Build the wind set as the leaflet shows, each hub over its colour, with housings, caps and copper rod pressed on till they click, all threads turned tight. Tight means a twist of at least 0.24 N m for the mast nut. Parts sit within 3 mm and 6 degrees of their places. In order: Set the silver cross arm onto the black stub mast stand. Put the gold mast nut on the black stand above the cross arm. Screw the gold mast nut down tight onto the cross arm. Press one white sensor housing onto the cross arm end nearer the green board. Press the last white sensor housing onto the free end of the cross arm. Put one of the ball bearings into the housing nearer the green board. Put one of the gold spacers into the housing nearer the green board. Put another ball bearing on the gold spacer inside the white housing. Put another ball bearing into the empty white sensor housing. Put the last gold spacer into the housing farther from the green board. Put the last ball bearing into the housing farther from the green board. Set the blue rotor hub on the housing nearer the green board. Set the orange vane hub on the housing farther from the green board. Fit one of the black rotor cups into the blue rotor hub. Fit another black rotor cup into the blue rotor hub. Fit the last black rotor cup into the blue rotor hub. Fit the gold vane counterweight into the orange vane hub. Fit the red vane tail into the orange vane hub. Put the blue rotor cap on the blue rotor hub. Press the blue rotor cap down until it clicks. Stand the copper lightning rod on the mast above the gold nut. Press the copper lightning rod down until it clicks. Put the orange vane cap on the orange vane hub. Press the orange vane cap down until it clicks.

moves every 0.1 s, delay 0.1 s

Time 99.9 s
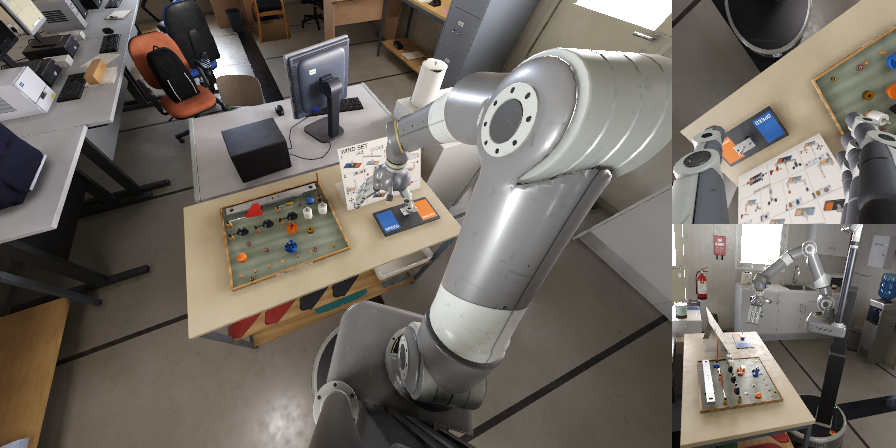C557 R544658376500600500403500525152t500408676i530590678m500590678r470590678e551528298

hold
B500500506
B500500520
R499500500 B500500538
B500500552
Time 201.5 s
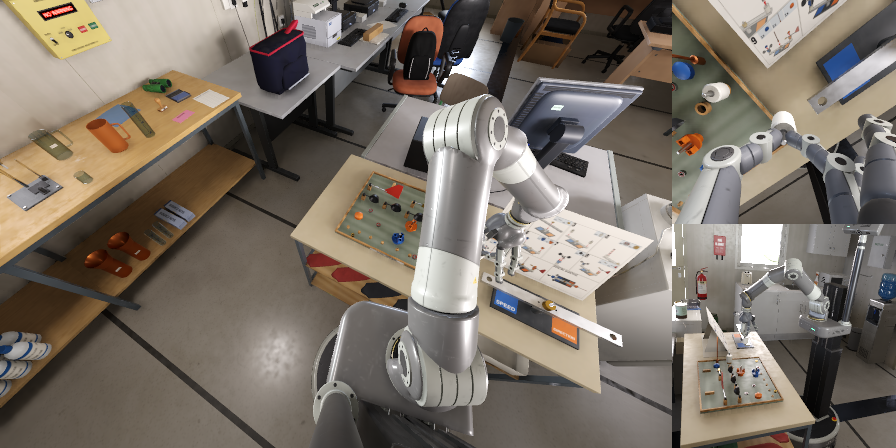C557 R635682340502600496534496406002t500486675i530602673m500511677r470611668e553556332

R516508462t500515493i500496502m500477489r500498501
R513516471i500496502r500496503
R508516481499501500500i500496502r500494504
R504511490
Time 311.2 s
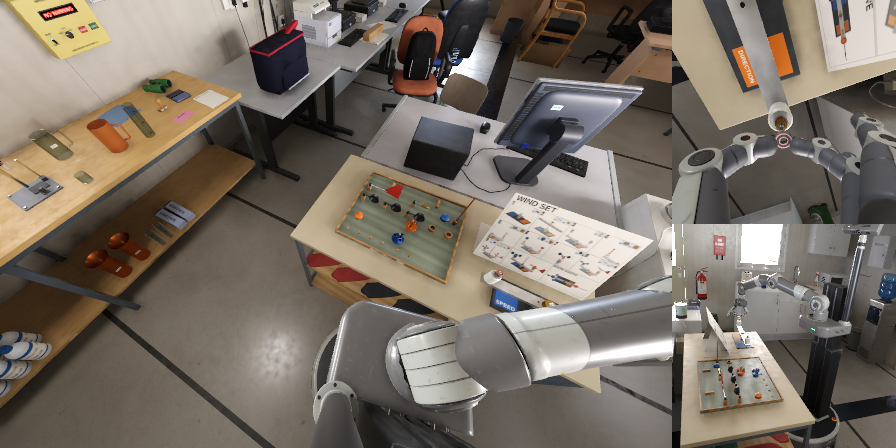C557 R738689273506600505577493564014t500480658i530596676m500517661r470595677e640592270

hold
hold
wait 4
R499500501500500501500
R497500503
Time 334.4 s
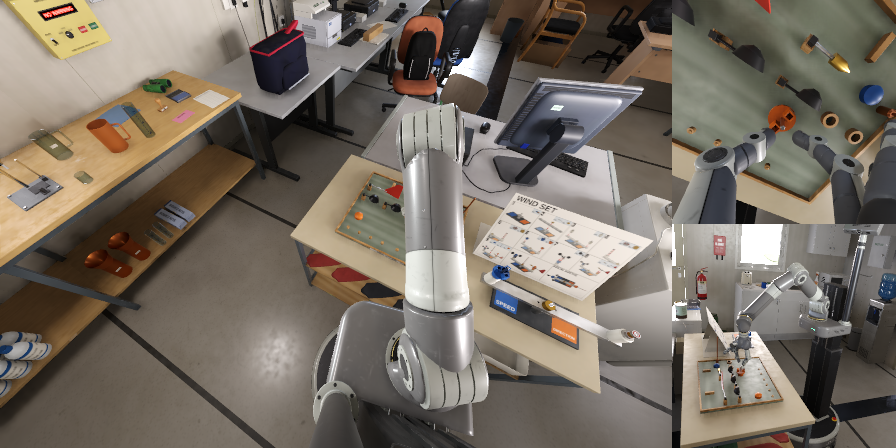C557 R588701390505600500600495504022t500477676i530625657m500521678r470624657e542561335

hold
hold
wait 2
R500504500500499500500
R501509501
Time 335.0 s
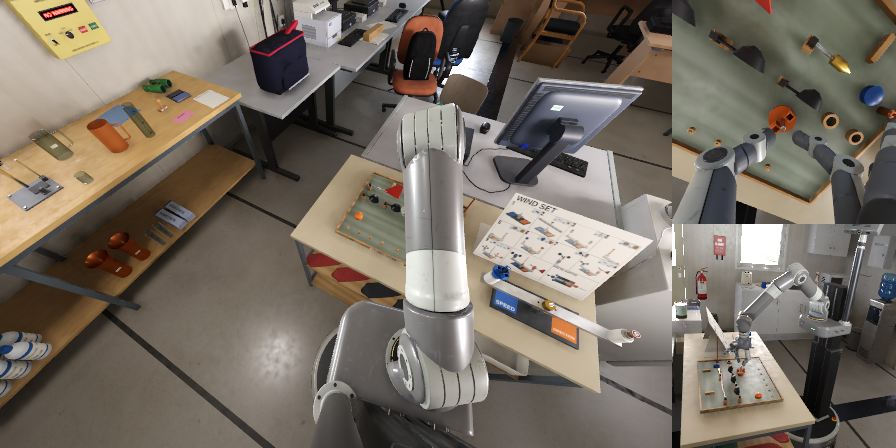C557 R588701390505600500600495504022t500477676i530625657m500521678r470624657e542561335

R501514501
R501516501500500499500
R500515499
R500510500
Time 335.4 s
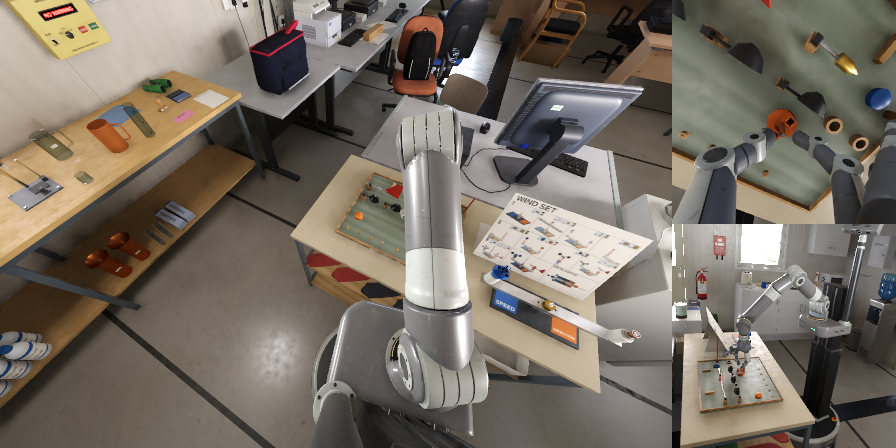C557 R588706391505600500600495505022t500477676i530625657m500521678r470624657e542565338

hold
R500501499
Re497501500
hold
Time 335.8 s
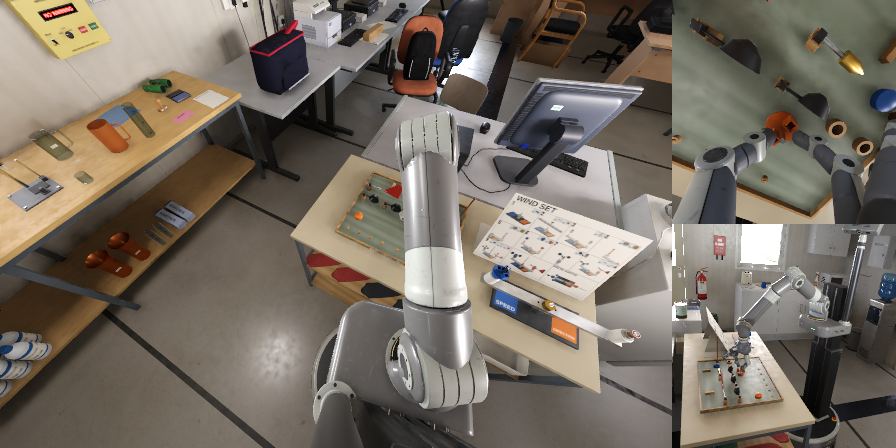C557 R588709391505600500600495505022t500477676i530625657m500521678r470624657e543567339

R500500500
Rt500505500m500496500
Rt500506500m500495500
Rt500506500
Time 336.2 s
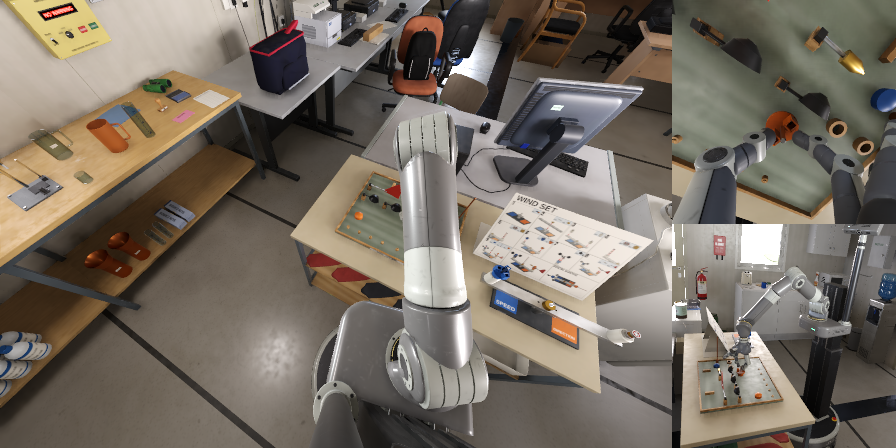C557 R588709391505600500600495505020t500477676i530625657m500521678r470624657e542567339

Rt500506500m500495500
Rt500506500m500495500
Rt500506500m500495500
Rt500506500m500495500
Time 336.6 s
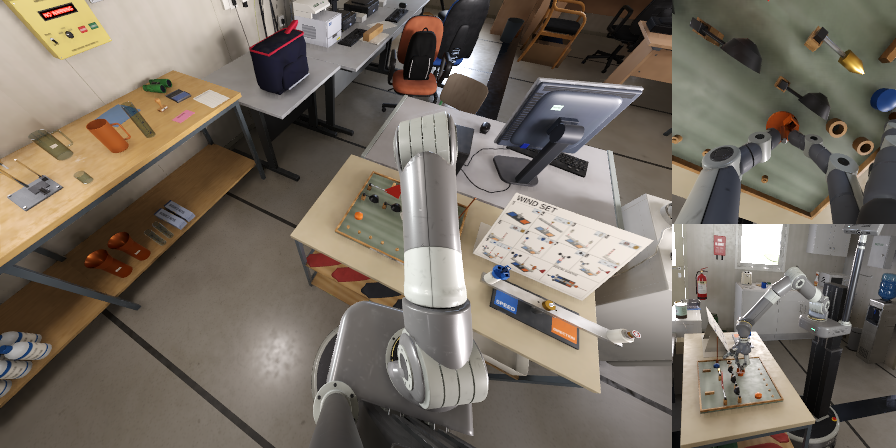C557 R588709391505600500600495505007t500484676i530625657m500515678r470624657e542567339

Rt500503498m500496498
Rt500506496i500496503m500489495r500495504
Rt500510494i500493506m500483491r500493506
Rt500511495i500493506m500483492r500492506
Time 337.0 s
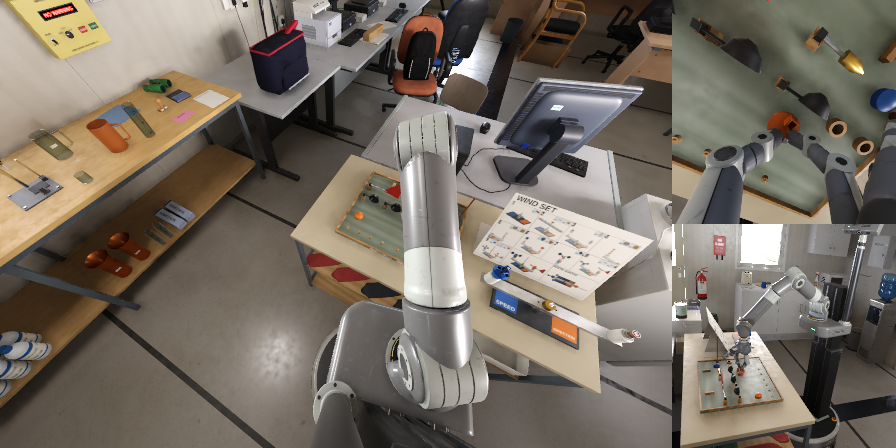C557 R588709391505600500600495505004t500486676i530624658m500513678r470624658e542567339

Ri500492506r500492506
Ri500492506r500492506
Ri500492506r500492505
Ri500492505r500492505
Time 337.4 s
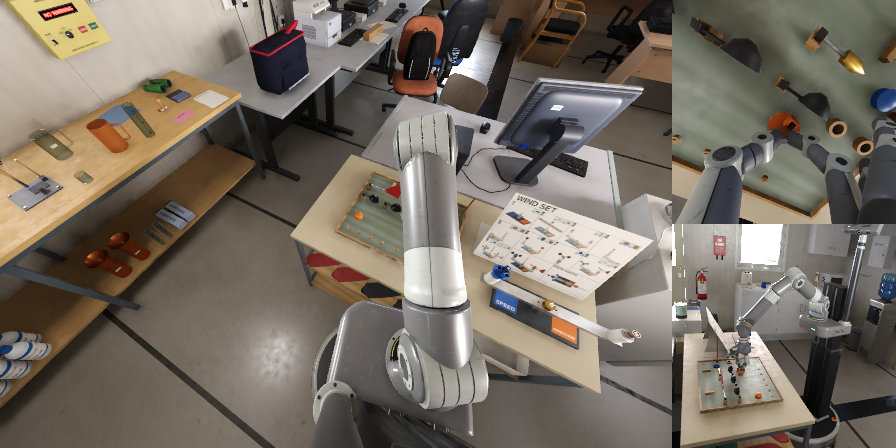C557 R588709391505600500600495505002t500487675i530614665m500512677r470614665e542567339

R500499500i500492505r500492505
R500494500i500493504r500492505
R501487499i500492504r500492505
R505475496500501500500r500492504
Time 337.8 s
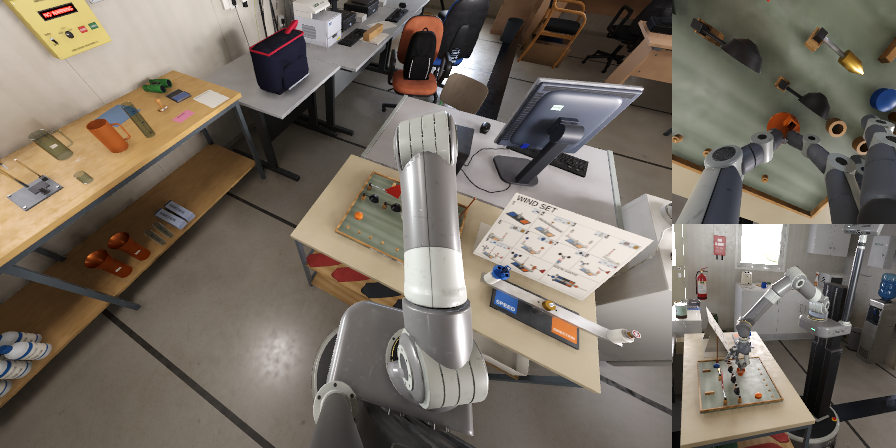C557 R588708390505600500600495505002t500487675i530605671m500512677r470604672e542566338

R511466492500503500500i500494503r500494503
R521467482500506501500i500494503
R532473473500509501500
R538478469500510501500
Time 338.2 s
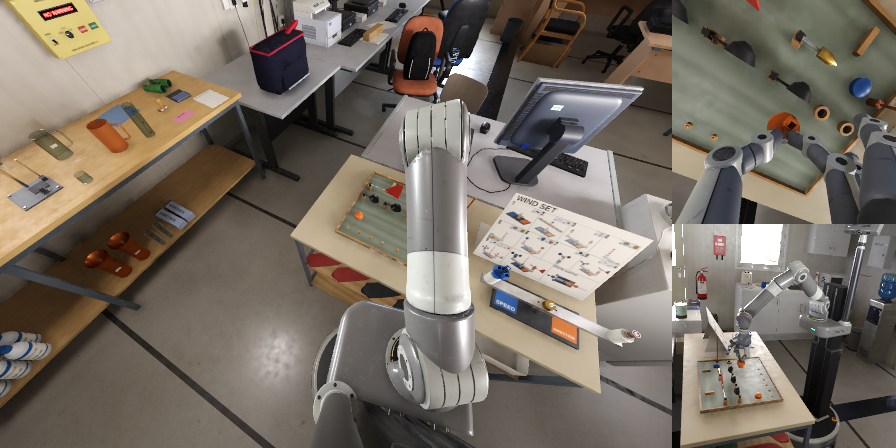C557 R593695386505600501600495500002t500487675i530598675m500512677r470596676e543557333

R539480469499510500500
R538481469499511500500
R538480468500511500500
R538480468500510500500
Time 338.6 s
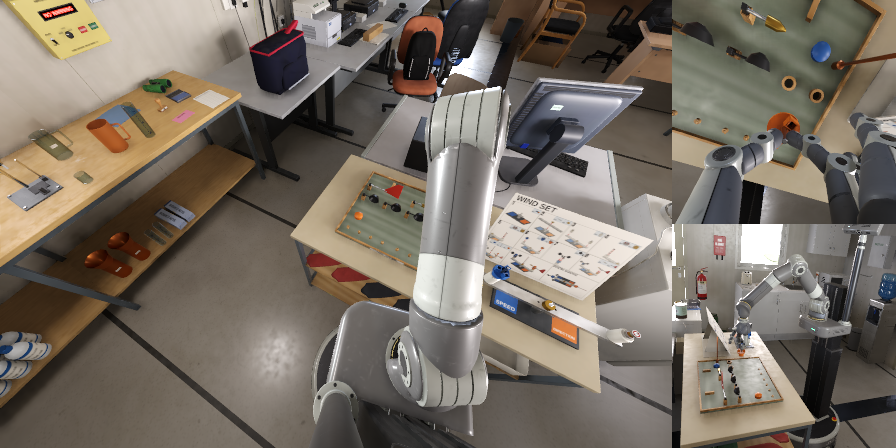C557 R610686373505600500599495484002t500487675i530595676m500512677r470596676e551550327

R539480468499510500500
R538481469499511500500
R538481469499511500500
R538480468500511500500
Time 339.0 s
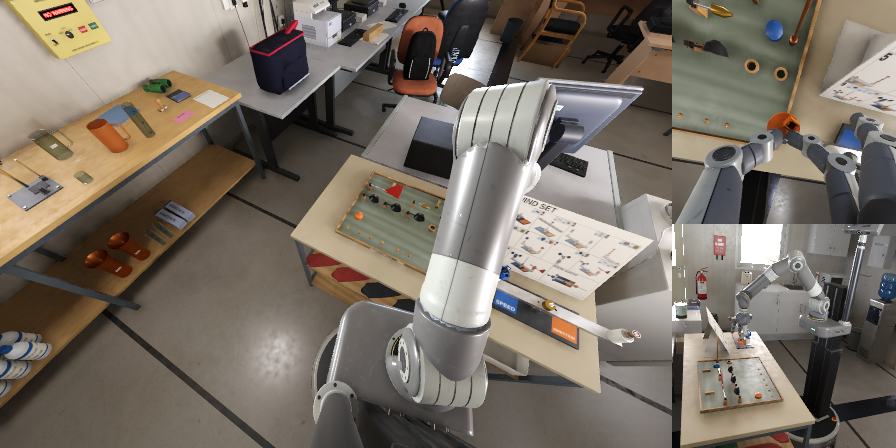C557 R627677359504600499595496468002t500487675i530595677m500512677r470596676e558545321

R538480468500510500500
R538481468499510500500
R539482469499511500500
R540488468500511500500
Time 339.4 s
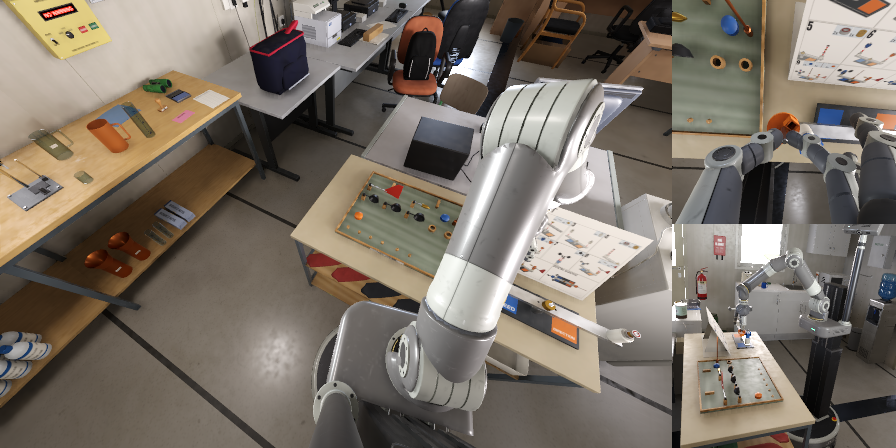C557 R644669345504600498588496453002t500487675i530595677m500512677r470596676e566543317

R541494466500511500500e524508499
R541499466500511500500e526511501
R541500467500511500500
R541500466500511500500
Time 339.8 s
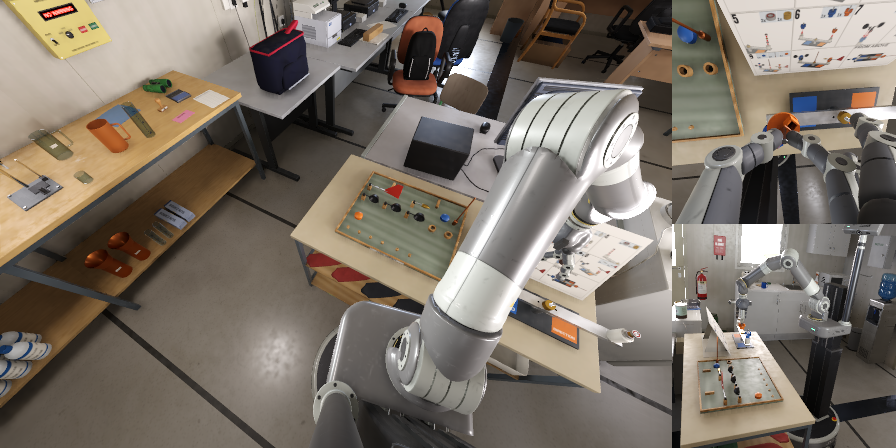C557 R662665330503600498579496439002t500487675i530595677m500512677r470596676e576545315

R541500466500511499500
R541500466499511499500
R540500466499511499500
R541500466500512500500
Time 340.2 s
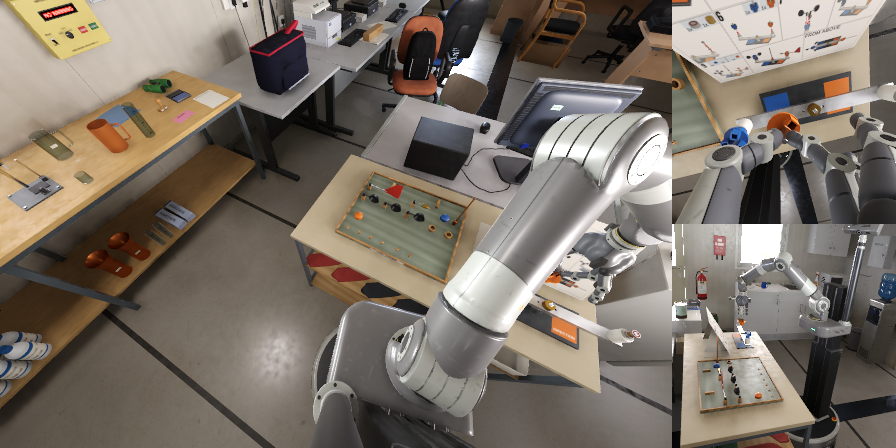C557 R680665315502600497567496426002t500487675i530595677m500512677r470596676e590551314

R541500466500512500500
R541500466500511499500
R540500466500511499500
R540500466500511499500
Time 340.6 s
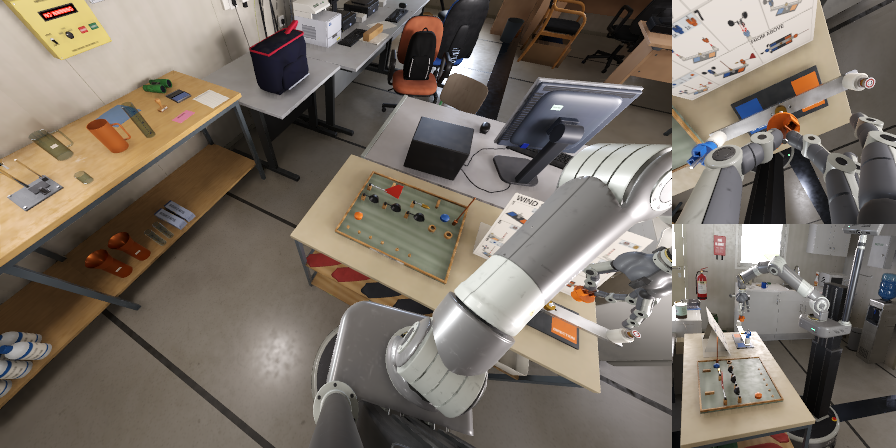C557 R698666300501600496553496415002t500487675i530595677m500512677r470596676e605560309

R541500465500511499500
R542500465500511499500
R540502467500511499500
R534510471500510499500
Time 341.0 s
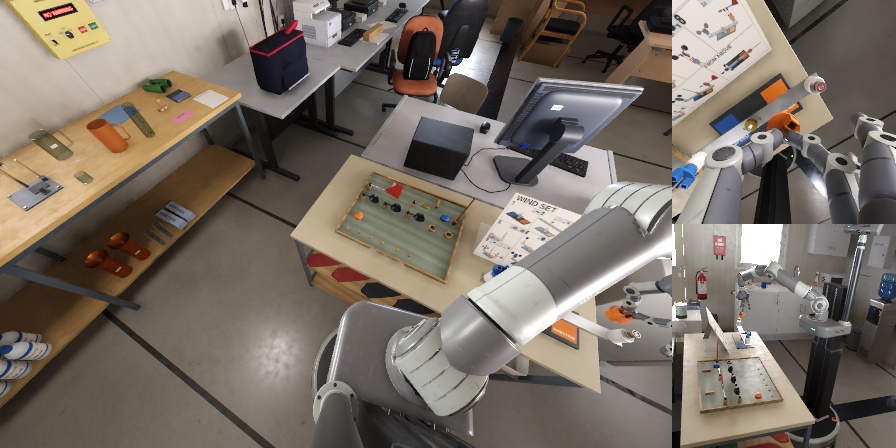C557 R716666285501600495538495408002t500487675i530595677m500512677r470596676e621571299

R527518477500508499500
R518517486500505499500
R510512493
R504505497500501498500
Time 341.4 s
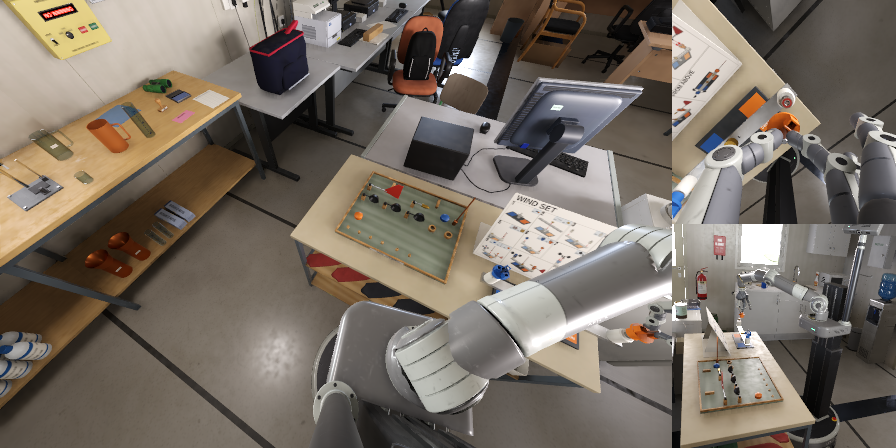C557 R728672274500600495526495404002t500487675i530595677m500512677r470596676e632584289

hold
hold
hold
hold
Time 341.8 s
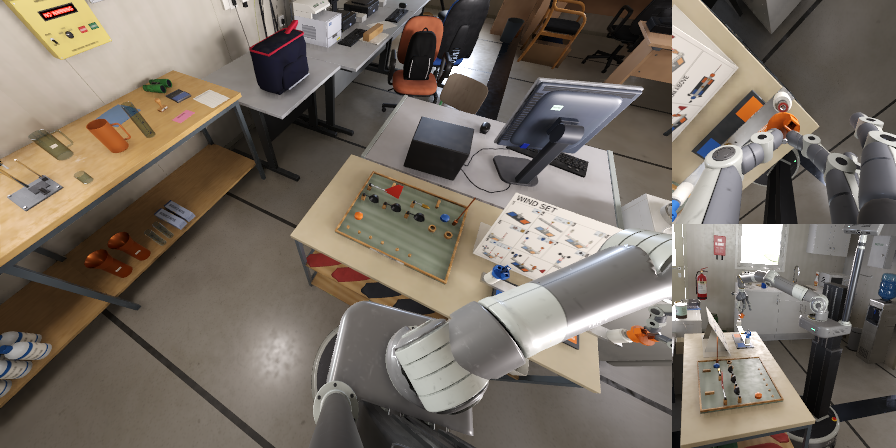C557 R730673273501600495525495403002t500487675i530595677m500512677r470596676e633585289

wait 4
R502500501501501500500
R505500501501503499500
R510500501502505498500
R513500502503507497500
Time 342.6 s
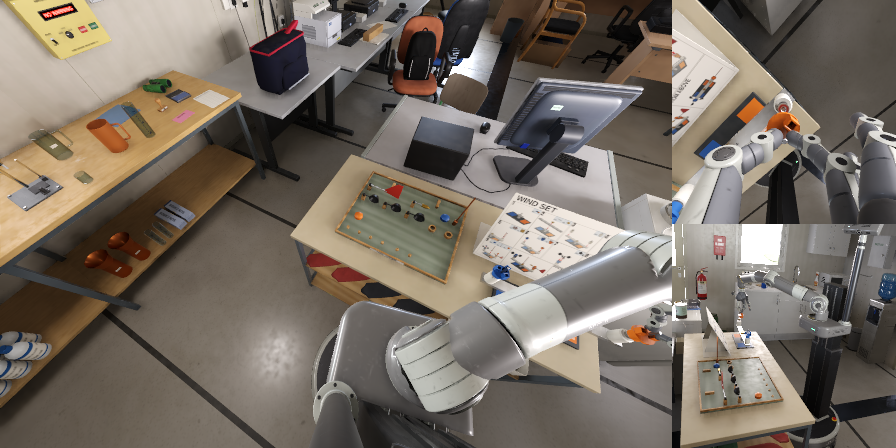C557 R731673274502600496523495403002t500487675i530595677m500512677r470596676e633586288

R510502501503506497500
R506504501502503498500
hold
hold
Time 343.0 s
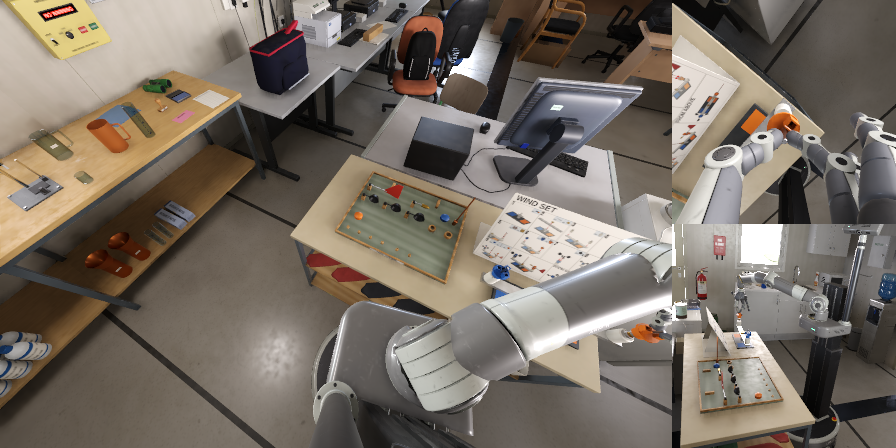C557 R735674275505600499515499401002t500487675i530595677m500512677r470596676e635589286

hold
R500500500
hold
R500501500
R500502500
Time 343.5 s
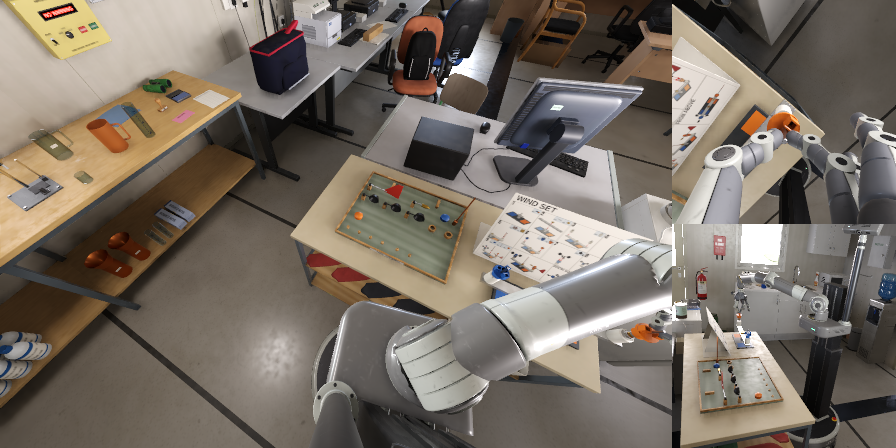C557 R735674275505600499515499401002t500487675i530595677m500512677r470596676e635589286

R500504500
R500505500
R500505500
R499505500
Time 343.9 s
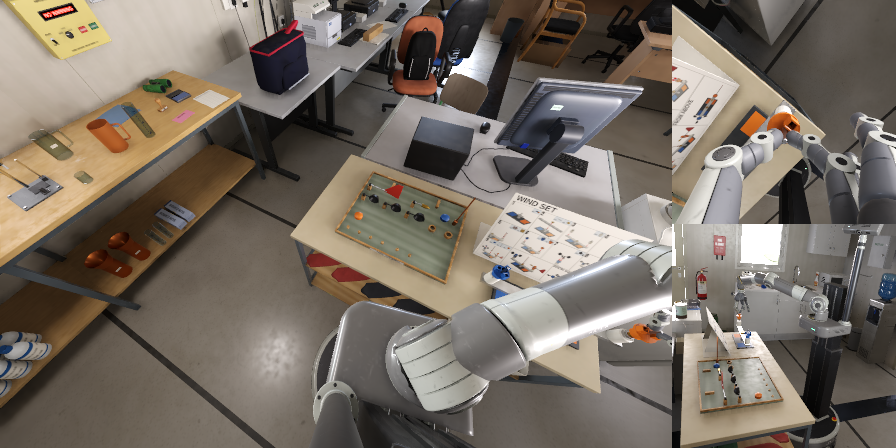C557 R736676275505600499515499401002t500487675i530595677m500512677r470596676e635590286

R499506500
R499506500
R500505500
R500505500
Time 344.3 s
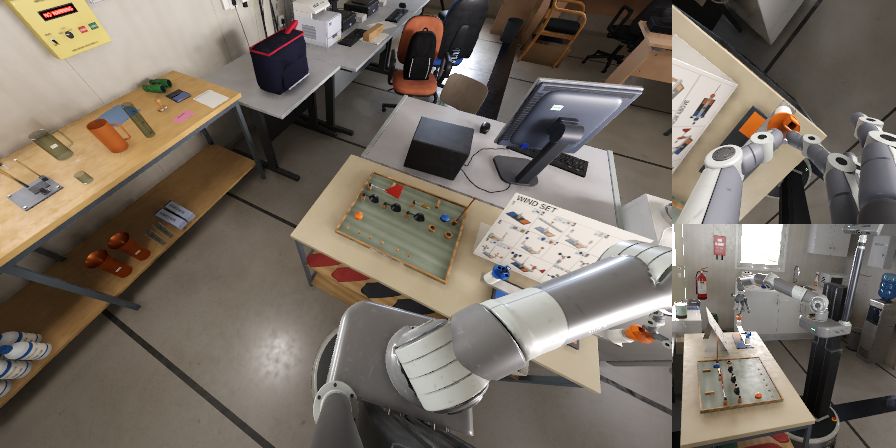C557 R735679275505600499515499401002t500487675i530595677m500512677r470596676e635590286

R500505500
R500503500
R500501500
hold
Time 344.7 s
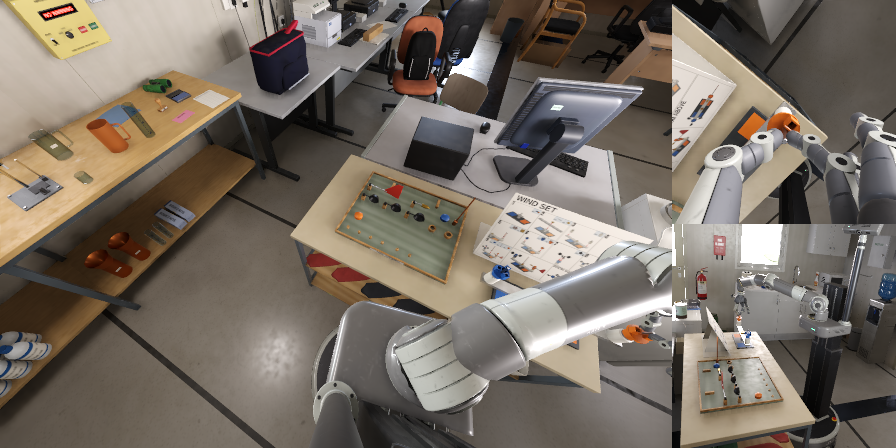C557 R735681275505600499515499401002t500487675i530595677m500512677r470596676e635592286

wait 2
Rt500509496m500486494r500499500
Rt500504499m500494498
Rt500499500m500501500r500501500
Rt500498500m500502500r500501500
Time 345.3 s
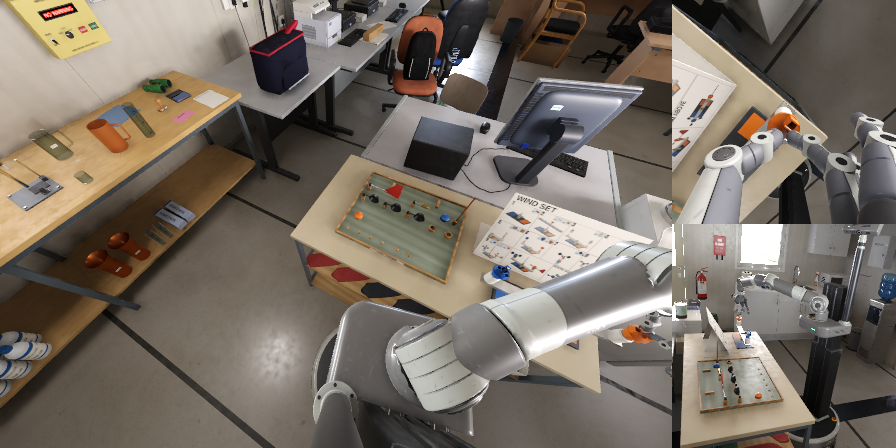C557 R735681275505600499515499401003t500487675i530595677m500513677r470595676e636592286

Rt500497500m500503500
Rt500496500m500503500
Rt500492500i500512493m500507500r500512494
Ri500519490m500505500r500517490
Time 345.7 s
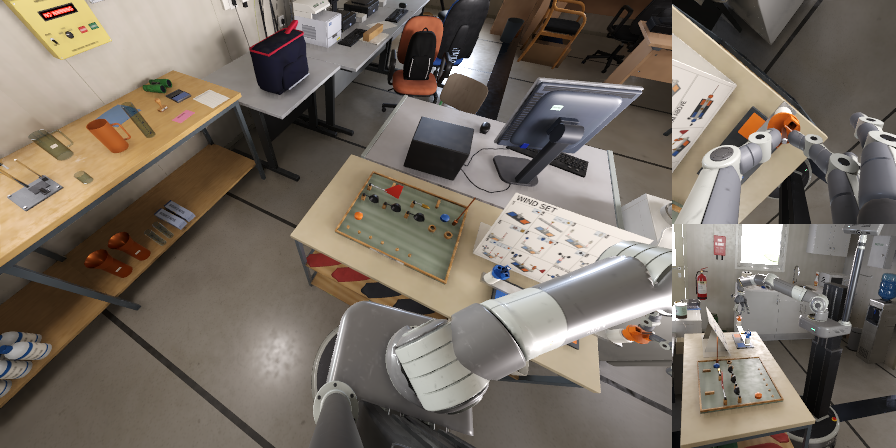C557 R735681275505600499515499401009t500484676i530595677m500516678r470596676e635592286

Ri500520488r500521487
Rt500497500i500516489m500502500r500517488
Ri500506495r500511491
Ri500506495r500506494
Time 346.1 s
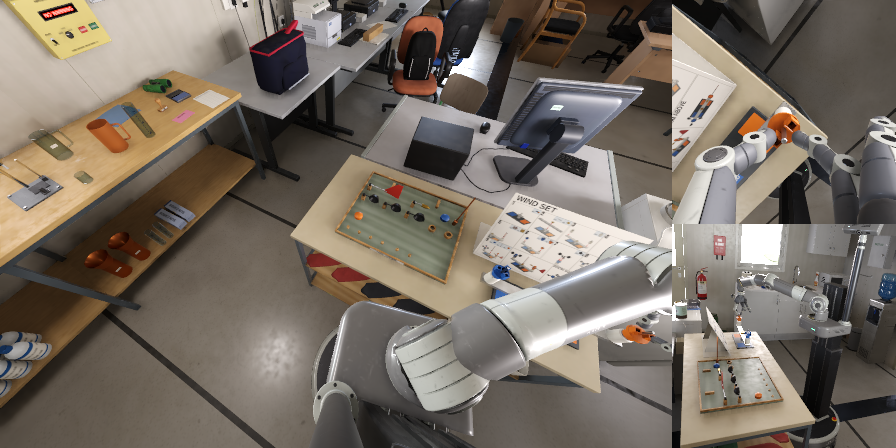C557 R735681275505600499515499401021t500477676i530614666m500521678r470618663e636592286

Ri500506495r500504496
hold
hold
R500495500i500505496
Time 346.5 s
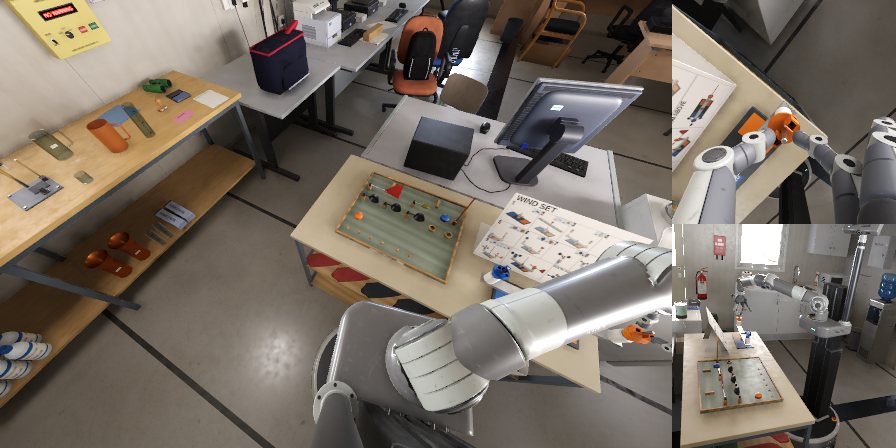C557 R735681275505600499515499401022t500476676i530617664m500522678r470624658e636592286

R499489500i500505496
R495478504500498500500i500505496
R490469509500495500500i500504496
R479471519500490500500i500503497e481471522
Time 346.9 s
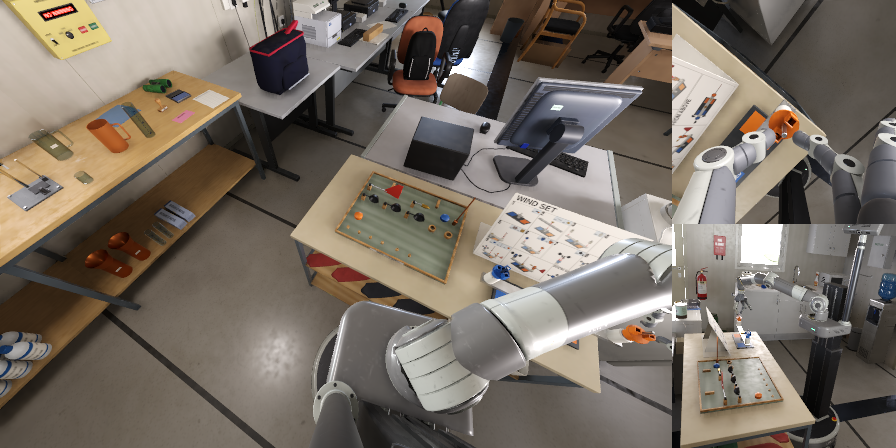C557 R735676275506600500516499401022t500476676i530622660m500522678r470624657e634588287

R468480528499485501500e473467530
R462489535499483501500
R460496536499482501500
R460500535499481501500
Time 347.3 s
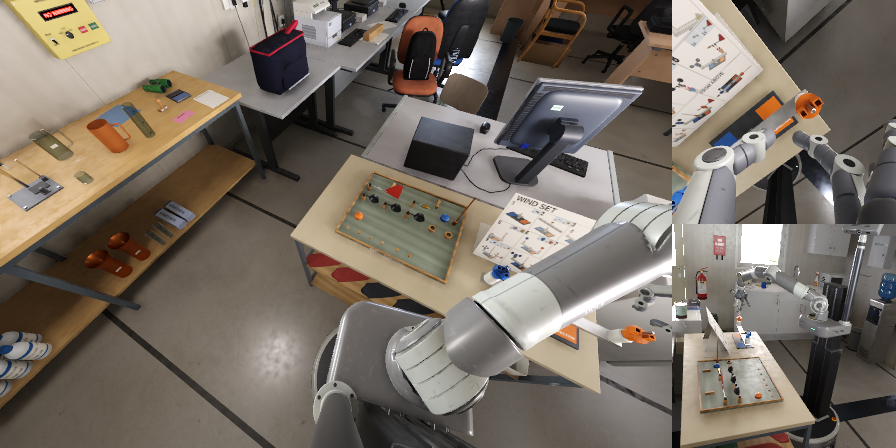C557 R722666286506600500536498407022t500476676i530624657m500522678r470624657e623574297

R460500536499481501500
R460500536499481501500
R460500536499481501500
R460500535499481501500
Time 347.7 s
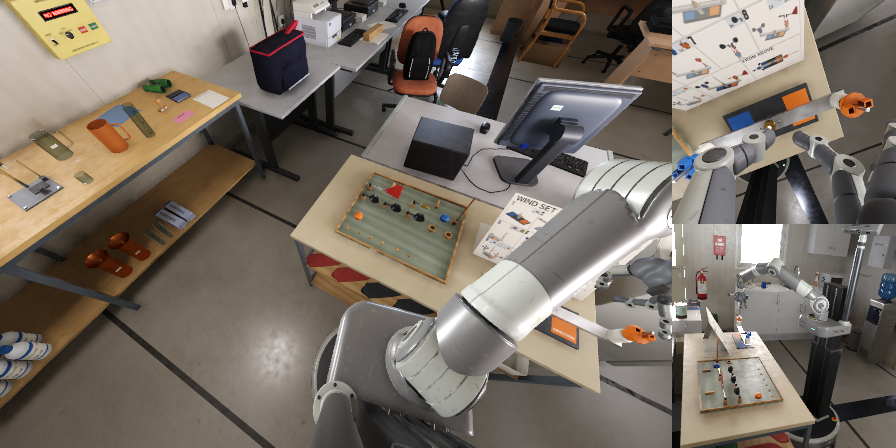C557 R705666302505600501561497421022t500476676i530624657m500522678r470624657e609561306

R460500535499481501500
R460500535500481501500
R461500535500481500500
R461500535499481500500
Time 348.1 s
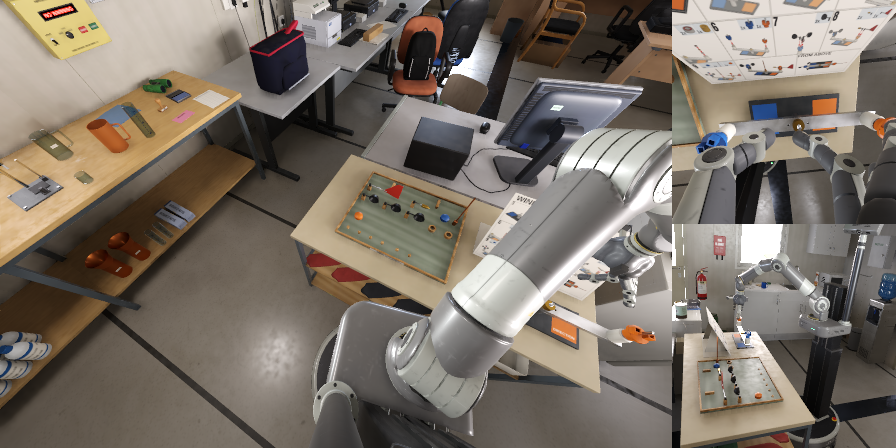C557 R687667318505600501582497442022t500476676i530624657m500522678r470624657e596552310

R460500536499481501500
R460500536499481501500
R460500535500482501500
R461500535500482500500e476492504
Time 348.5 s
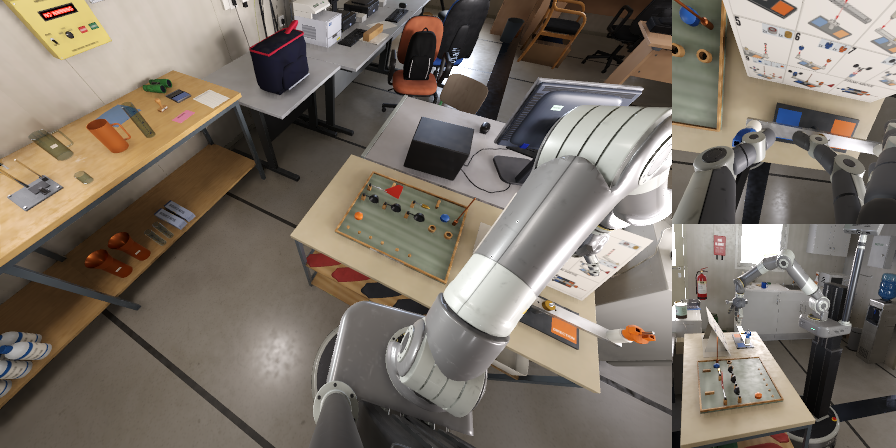C557 R669667333504600502595496469022t500476676i530624657m500522678r470624657e584546312

R461500535500481500500e477494505
R460500535499481501500e479494503
R461500535499481500500
R461500535500481500500
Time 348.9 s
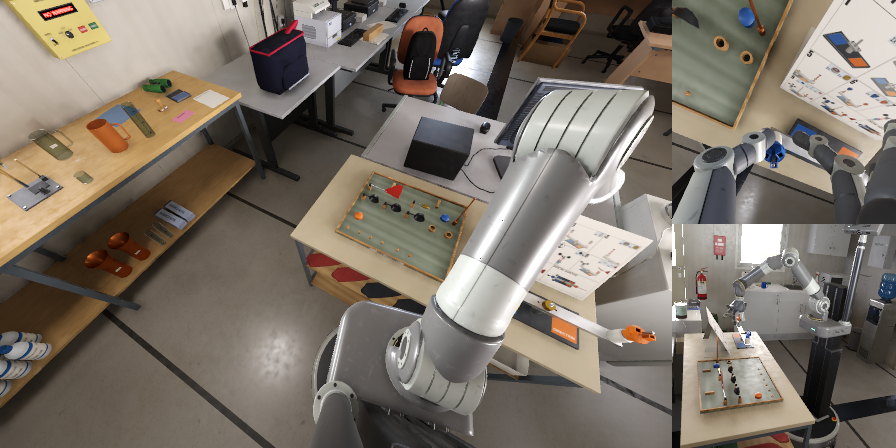C557 R652666349504600502600496497022t500476676i530624657m500522678r470624657e574543313

R460500535500482500500
R460502535500482500500
R461504536500481500500
R462507535500481500500
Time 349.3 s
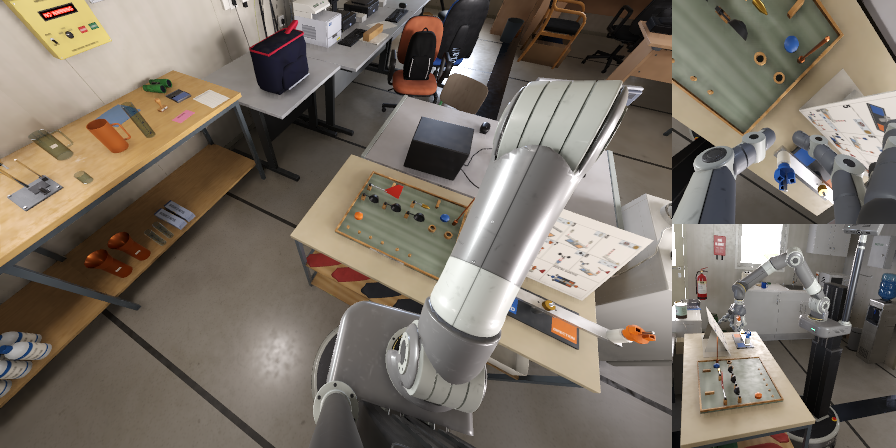C557 R634667365504600503596496526022t500476676i530624657m500522678r470624657e566541315

R461510535500482500500
R461511534500482500500
R461512534500482500500
R462514534500482500500
